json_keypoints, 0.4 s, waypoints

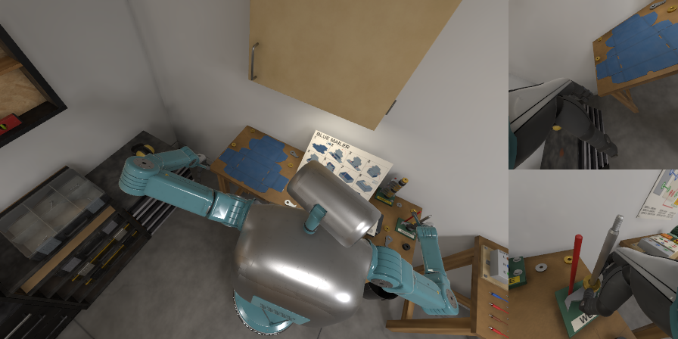R 475 -574 60, 39 19 -90, 43 -90 0, 17, tips 17 25 107, 17 68 108, 6 45 63. L 285 525 192, -17 -4 -98, -95 -26 17, 96, tips 15 12 123, 21 -106 124, 4 -106 125. Base. Camera -231 89 1149, 54 17 -82, 35 -93 4
{"right": {"points": [428.3, -596.4, 167.6, 467.6, -557.4, 59.6, 483.4, -590.4, 59.6], "thumb": [17.5, 24.7, 106.8], "index": [17.1, 67.5, 107.8], "middle": [6.3, 44.9, 62.7]}, "left": {"points": [305.2, 530.6, 309.9, 230.0, 510.5, 201.8, 340.2, 540.5, 181.7], "thumb": [15.2, 12.0, 123.1], "index": [21.2, -105.7, 124.2], "middle": [4.1, -106.2, 125.3]}, "base": [0.0, 0.0, 0.000]}

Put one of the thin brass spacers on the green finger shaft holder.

{"right": {"points": [428.1, -596.3, 144.1, 470.9, -564.4, 36.0, 480.1, -583.6, 36.1], "thumb": [17.5, 28.7, 104.8], "index": [18.1, 61.5, 104.9], "middle": [6.3, 45.0, 62.7]}, "left": {"points": [305.3, 530.6, 309.9, 230.1, 510.5, 201.7, 340.3, 540.6, 181.7]}, "base": [0.1, 0.2, 0.000]}
